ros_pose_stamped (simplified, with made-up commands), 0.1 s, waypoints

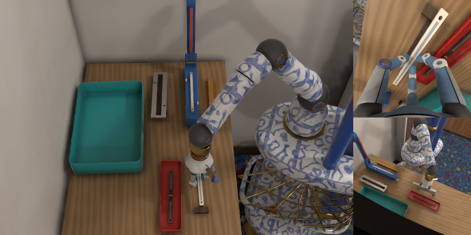R 365 383 61, 0 1 -100, 93 37 0, 18, tips 0 -15 148, 15 10 148, -15 10 148. Camera 159 1132 1448, 21 -56 -80, -94 -33 -2
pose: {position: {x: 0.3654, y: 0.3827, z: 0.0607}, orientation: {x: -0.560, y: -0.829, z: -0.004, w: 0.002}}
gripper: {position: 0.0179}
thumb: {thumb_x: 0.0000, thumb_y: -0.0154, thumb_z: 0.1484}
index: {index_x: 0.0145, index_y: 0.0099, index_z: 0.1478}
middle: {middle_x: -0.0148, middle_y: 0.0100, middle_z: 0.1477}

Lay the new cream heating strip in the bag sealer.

pose: {position: {x: 0.3926, y: 0.3159, z: 0.0836}, orientation: {x: -0.560, y: -0.828, z: -0.003, w: 0.002}}
gripper: {position: 0.0043}
thumb: {thumb_x: 0.0000, thumb_y: -0.0049, thumb_z: 0.1438}
index: {index_x: 0.0110, index_y: 0.0032, index_z: 0.1451}
middle: {middle_x: -0.0112, middle_y: 0.0032, middle_z: 0.1451}
